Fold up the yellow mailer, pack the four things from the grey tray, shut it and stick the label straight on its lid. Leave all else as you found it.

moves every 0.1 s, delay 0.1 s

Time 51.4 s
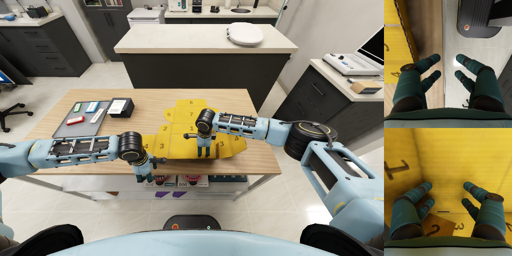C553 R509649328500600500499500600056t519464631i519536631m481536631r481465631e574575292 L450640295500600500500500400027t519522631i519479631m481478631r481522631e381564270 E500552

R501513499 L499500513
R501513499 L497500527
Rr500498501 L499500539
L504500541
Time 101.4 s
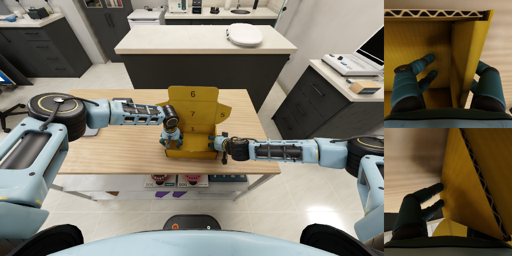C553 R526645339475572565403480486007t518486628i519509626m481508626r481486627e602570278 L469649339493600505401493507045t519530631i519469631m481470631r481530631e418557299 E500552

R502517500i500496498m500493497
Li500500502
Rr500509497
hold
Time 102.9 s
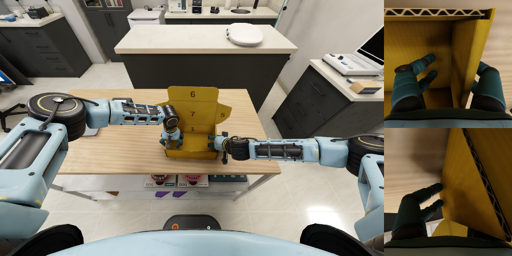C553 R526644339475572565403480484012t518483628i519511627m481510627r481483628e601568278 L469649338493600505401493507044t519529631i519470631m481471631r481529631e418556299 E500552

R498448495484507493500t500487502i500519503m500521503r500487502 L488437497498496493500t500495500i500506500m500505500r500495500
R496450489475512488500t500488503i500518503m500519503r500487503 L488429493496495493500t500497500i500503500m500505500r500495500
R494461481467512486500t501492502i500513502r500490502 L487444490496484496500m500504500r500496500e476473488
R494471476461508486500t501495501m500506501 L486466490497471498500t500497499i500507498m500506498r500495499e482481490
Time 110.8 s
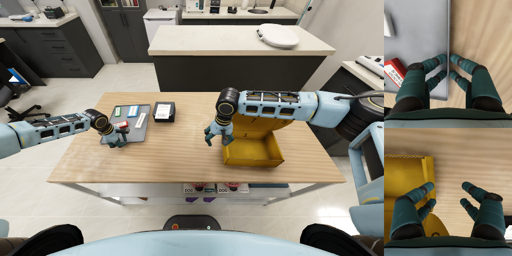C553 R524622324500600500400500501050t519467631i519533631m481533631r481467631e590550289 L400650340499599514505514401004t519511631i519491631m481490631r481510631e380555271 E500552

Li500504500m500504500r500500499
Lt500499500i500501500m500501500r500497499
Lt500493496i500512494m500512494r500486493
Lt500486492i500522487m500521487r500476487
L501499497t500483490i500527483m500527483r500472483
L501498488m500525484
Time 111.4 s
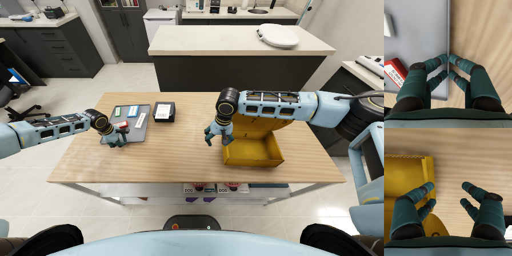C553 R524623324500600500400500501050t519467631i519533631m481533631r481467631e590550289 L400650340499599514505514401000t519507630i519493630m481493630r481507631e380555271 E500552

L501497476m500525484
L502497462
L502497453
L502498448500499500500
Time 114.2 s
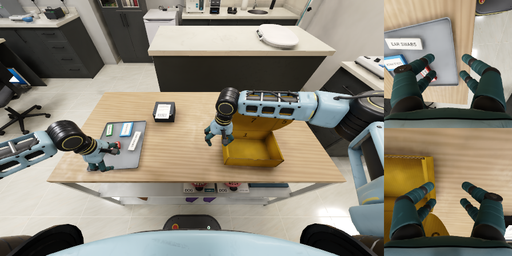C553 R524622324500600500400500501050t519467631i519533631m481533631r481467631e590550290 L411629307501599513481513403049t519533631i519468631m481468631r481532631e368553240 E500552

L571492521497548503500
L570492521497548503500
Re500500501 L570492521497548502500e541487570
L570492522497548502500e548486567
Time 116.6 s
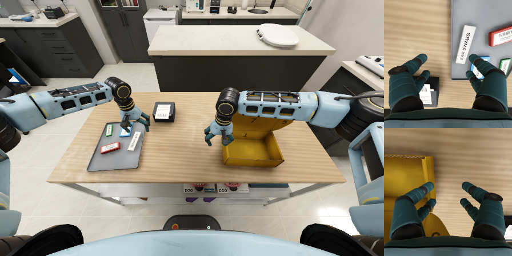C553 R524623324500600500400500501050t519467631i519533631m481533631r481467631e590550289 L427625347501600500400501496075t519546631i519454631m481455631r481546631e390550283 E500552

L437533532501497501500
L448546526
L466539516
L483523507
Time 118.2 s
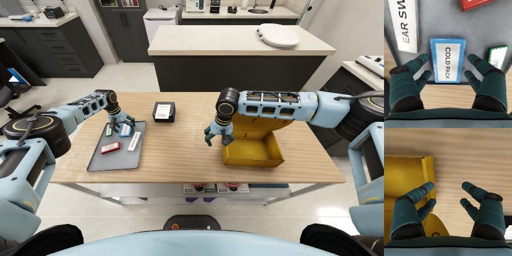C553 R524623324500600500400500501050t519467631i519533631m481533631r481467631e590550289 L400649362500600500400500492069t519543631i519458631m481458631r481542631e404567290 E500552

Lt500495500i500505500m500505500r500495500
Lt500495500r500495500
Lt500495500i500505500m500505500r500495500
Lt500499500i500501500m500502500r500499500
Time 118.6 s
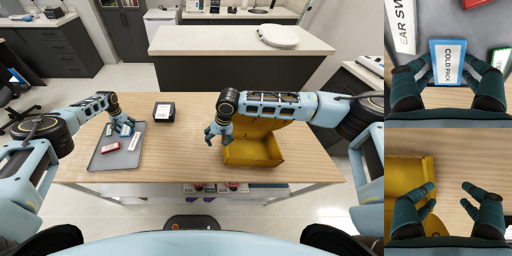C553 R524623324500600500400500501050t519467631i519533631m481533631r481467631e590550289 L400650363500600500400500492058t519536631i519462631m481462631r481536631e405567291 E500552

Lt500494499i500511499m500511499r500490499
Lt500488497i500520496m500520496r500480496
Lt500484496i500526494m500526494r500475494
L500498498t500485497
L501491498i500524495
L502481497e490487498
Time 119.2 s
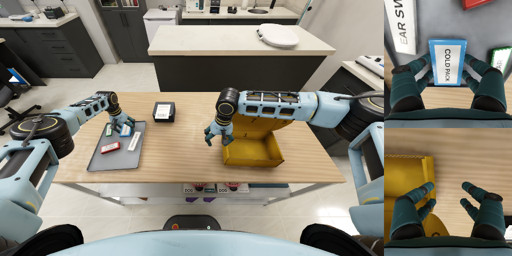C553 R524623324500600500400500501050t519467631i519533631m481533631r481467631e590550289 L400650363500600500400500492054t519534630i519464631m481464631r481534631e405567290 E500552

L508465495e482474496
L514451490
L525441484
L536440478500501500500
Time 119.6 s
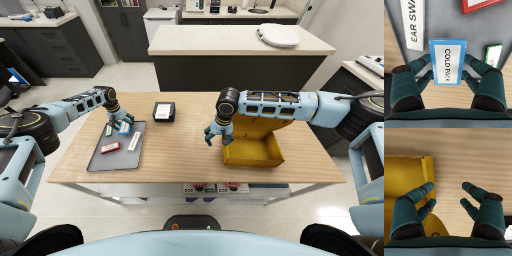C553 R524622324500600499400500501050t519467631i519533631m481533631r481467631e590550289 L402641362499600501400499492054t519534630i519464631m481464631r481534631e399560288 E500552

L550454472500502499500
L561470466
Re499501501 L568485462499503499500e496488496
L572492461499503500500e502489501
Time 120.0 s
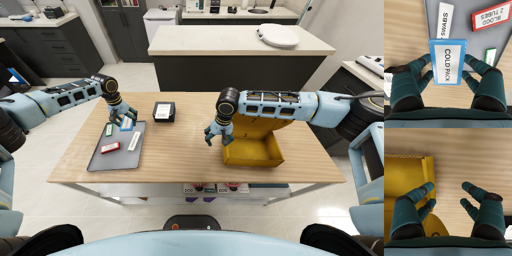C553 R524622324500600500400500501050t519467631i519533631m481533631r481467631e590550289 L416625354499600501400499493054t519534630i519464631m481464631r481534631e391551283 E500552

L572495460499503500500
L573496459499503500500
L573496459499503499500
L573497459499503499500
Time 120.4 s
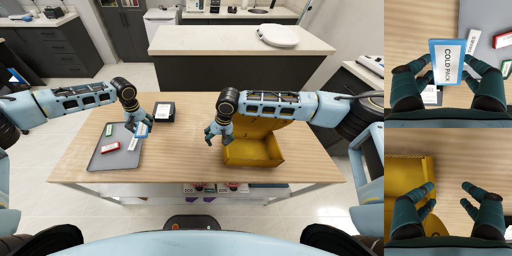C553 R524622324500600499400500501050t519467631i519533631m481533631r481467631e590550289 L439623341499600501400499496054t519534630i519464631m481464631r481534631e392548284 E500552

L573497459499503499500e528497520
L569497461499503499500e532496521
L550497471
hold
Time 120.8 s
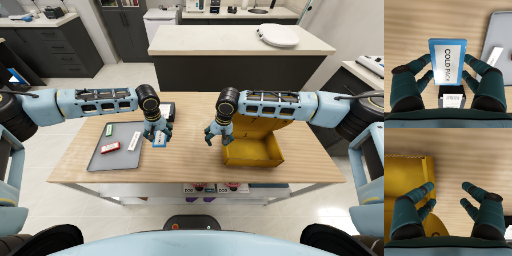C553 R524622324500600500400500501050t519467631i519533631m481533631r481467631e590550289 L462623328499600501400499499054t519534630i519464631m481464631r481534631e399547290 E500552

hold
hold
hold
hold
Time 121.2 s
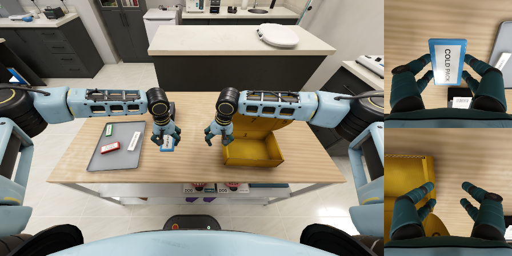C553 R524622324500600500400500501050t519467631i519533631m481533631r481467631e590550289 L469622324500600500400500500054t519534630i519464631m481464631r481534631e403546292 E500552

L501499499 B500502500
B500509500
B500519500
B500530500
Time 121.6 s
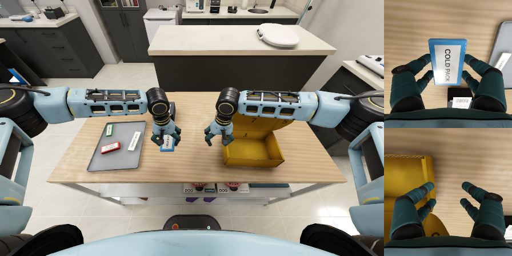C553 R523622324500600500400500501050t519467631i519533631m481533631r481467631e589550289 L468622324500600500400500500054t519534630i519464631m481464631r481534631e402546292 E500552

B500540501
B500549501
B500556501
B500561501
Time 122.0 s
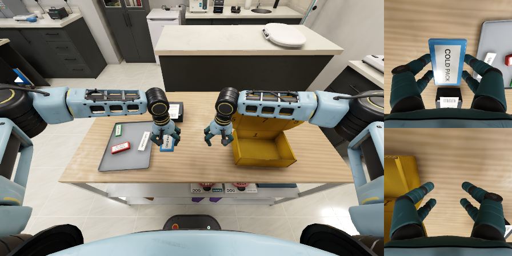C553 R523622324500600500400500501050t519467631i519533631m481533631r481467631e589550289 L468622324500600500400500500054t519534630i519464631m481464631r481534631e402547292 E500552

B499564501
B499567501
B500568500
B500567501
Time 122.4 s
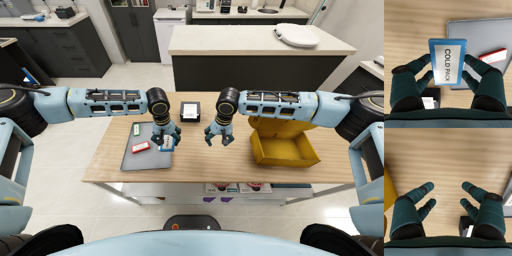C553 R524622324500600500400500501050t519467631i519533631m481533631r481467631e590550289 L469622324500600500400500500054t519534630i519464631m481464631r481534631e402546292 E500552

B500563501
B500559501
B500553500
B500546500
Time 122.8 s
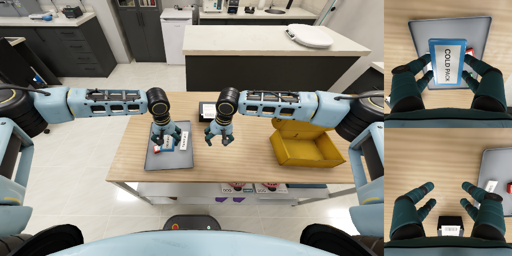C553 R524622324500600500400500501050t519467631i519533631m481533631r481467631e591550289 L469622325500600500400500500054t519534630i519464631m481464631r481534631e404547292 E500552

B500537501
B500527501
B500516500
B500507500
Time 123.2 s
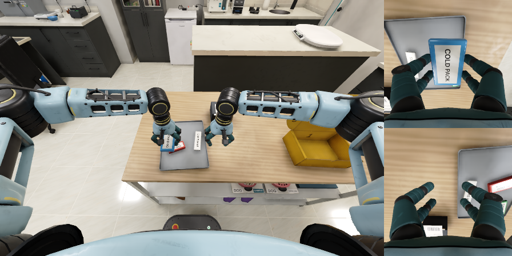C553 R525622324500600500400500501050t519467631i519533631m481533631r481467631e591550289 L469622325500600500400500500054t519534630i519464631m481464631r481534631e404547292 E500552

hold
hold
hold
hold
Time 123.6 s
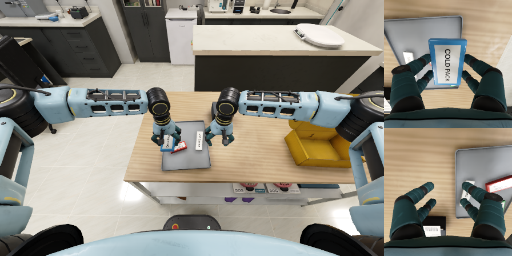C553 R524622324500600500400500501050t519467631i519533631m481533631r481467631e590550289 L469622324500600500400500500054t519534630i519464631m481464631r481534631e402546292 E500552

R494500500500503500500t500499500i500501500m500501500r500498500 L495499499
R473502503500519500500t500496500i500504500m500504500r500496500 L477499499
R448504507500538500500r500496500 L457499499
R427506510500552500500 L439500498
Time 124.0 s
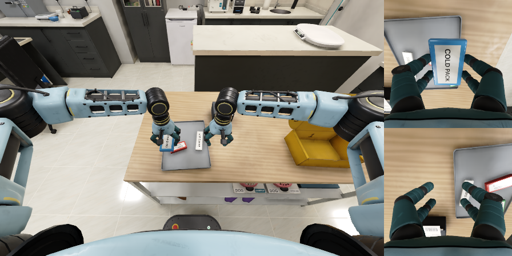C553 R522623324500600499400500506052t519466631i519534631m481534631r481466631e588550290 L467622325500600500400500500054t519534630i519464631m481464631r481534631e401546291 E500552

R417507511501559499500e425510523 L430500498
R417511511501561499500e421511516 L428500498e460500462
R422517510502561500500e421514508 L433500498500500500500e466499463
R435533508502552501500e426524501 L454499498
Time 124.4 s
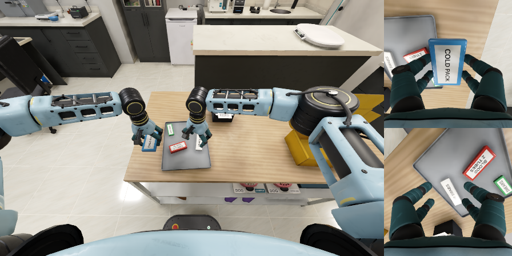C553 R498625328501600499422502563057t519463631i519537631m481537631r481464631e566553298 L447622325500600500400500500054t519534630i519464631m481464631r481534631e388547280 E500552

R449547506502541501500e437531493 L476499498
R469541503501525501500
R486525502501513501500
R496509500
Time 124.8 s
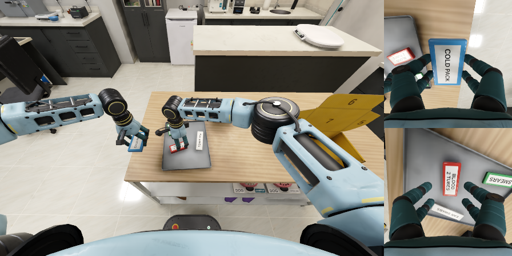C553 R479638331501600499463502593057t519463631i519537631m481537631r481464631e545562298 L435623324501600500400501501054t519534630i519464631m481464631r481534631e382547273 E500552

hold
hold
hold
R499508500501500500500t500503500i500496500m500496500r500504500
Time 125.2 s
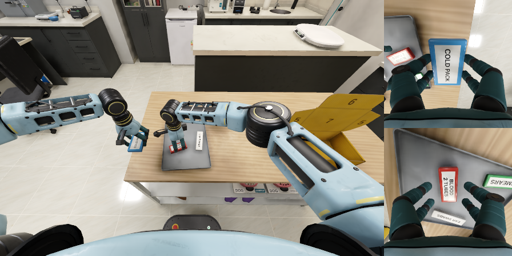C553 R478640331500600499467501594057t519463631i519537631m481537631r481464631e543563297 L435623324500600500400500500054t519534630i519464631m481464631r481534631e381547273 E500552

R497516500502500501500t500506500i500491499m500491499r500509499
R497521499t500502500i500497500m500496500r500503500
R498520498t500499500i500501500m500501500r500498500
R500517498
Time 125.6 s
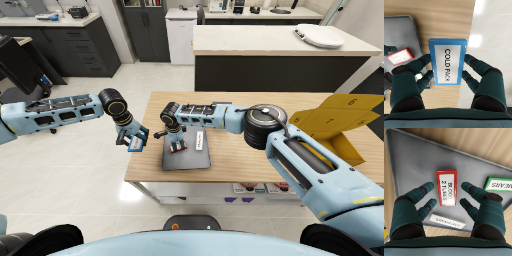C553 R477644332500600500467500594048t519467631i519531631m481531631r481469631e541566296 L435623324500600500400500500054t519534630i519464631m481464631r481534631e382547273 E500552

R501515498t500505500i500495500m500495500r500505500
R501510499t500505500i500495500m500495500r500505500
hold
Rt500505500i500495500m500495500r500505500
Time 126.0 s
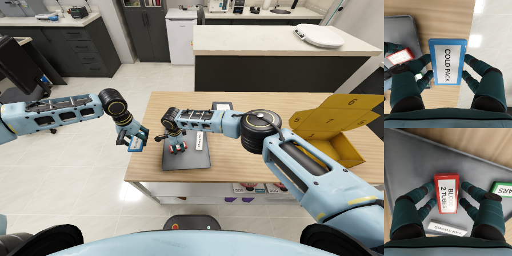C553 R477649332500600501467499594045t519469631i519530631m481530631r481469631e540569295 L435623324500600500400500500054t519534630i519464631m481464631r481534631e382547273 E500552

Ri500495500m500495500r500505500
Rt500504500i500495500m500495500
Ri500495499m500496499r500504499
Rt500508498i500487497m500487497r500513497
Rt500514496i500478493m500479493r500522493
Rt500515495i500477492m500477492r500524492
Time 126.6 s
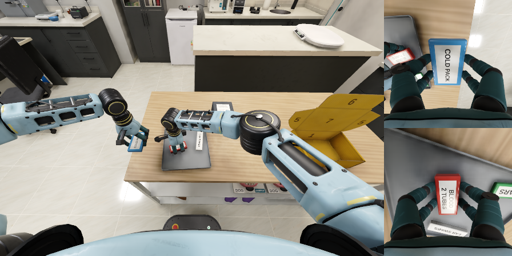C553 R476650332500600501467499594038t519472631i519527631m481527631r481472631e539569295 L435623325500600500400500500054t519534630i519464631m481464631r481534631e382547273 E500552

R501498499r500523493
R502491499t500514496
R503481499
R507464498e514480508
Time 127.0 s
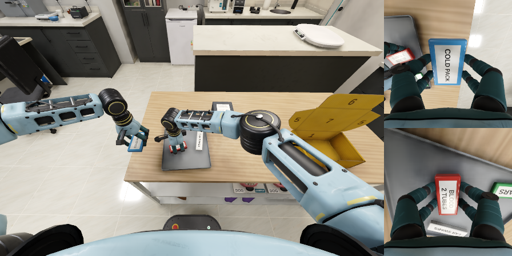C553 R476649332500600501467499594036t519474630i519526631m481526631r481473631e540569295 L435623324500600500400500500054t519534630i519464631m481464631r481534631e382547273 E500552

R512450497500499500500e521471510
R523441495500493500500e532466511
R534441494500485500500e544466508
R550455492499469500500e555473504
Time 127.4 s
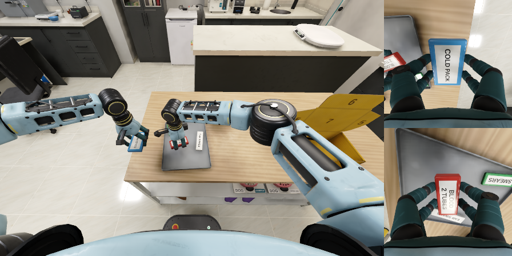C553 R479636331499600501465498594036t519474630i519526631m481526631r481473631e547561298 L435623324500600500400500500054t519534630i519464631m481464631r481534631e382547273 E500552

R564471490499453499500e563482498
R574485488499441499500e570487491
R579492487500436499500e572490484
R580495486499435499500e572491477
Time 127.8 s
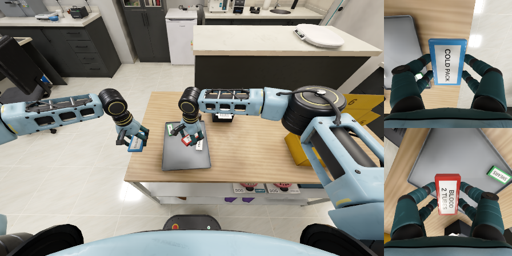C553 R497624328499600501428498570036t519474630i519526631m481526631r481473631e567553298 L435623324500600500400500500054t519534630i519464631m481464631r481534631e382547273 E500552

R576495486499438499500e565494473
R555497489499455499500e544497479
R531498494e523499487
Re507500496
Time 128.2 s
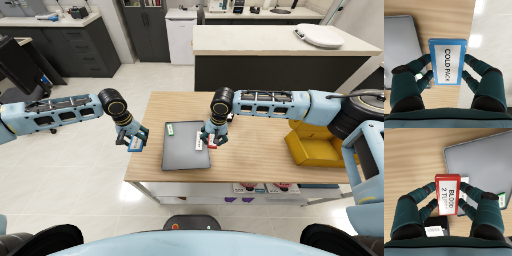C553 R521622324498600501400498509036t519474630i519526631m481526631r481473631e588550290 L434622324500600500400500500054t519534630i519464631m481464631r481534631e381547273 E500552

R503500499
hold
hold
hold
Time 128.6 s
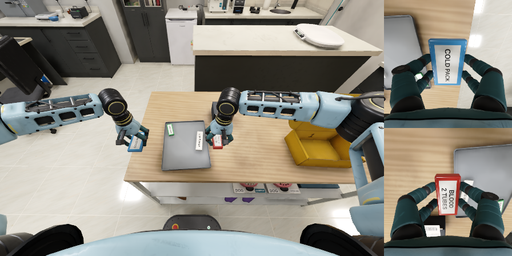C553 R524622324499600500400499501036t519474630i519526631m481526631r481473631e591550289 L434623325500600500400500500054t519534630i519464631m481464631r481534631e381547273 E500552

hold
R501499499
R501499499
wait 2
B500498500
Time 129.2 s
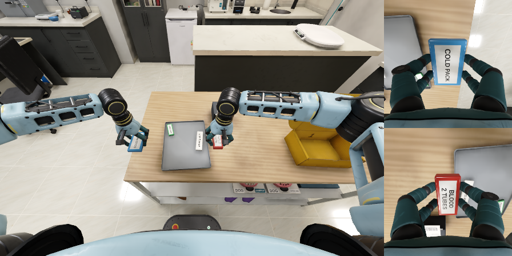C553 R524622324499600500400499501036t519474630i519526631m481526631r481473631e591550289 L434623325500600500400500500054t519534630i519464631m481464631r481534631e381547273 E500552

B500493500
B499486499
B499479498
B499472498
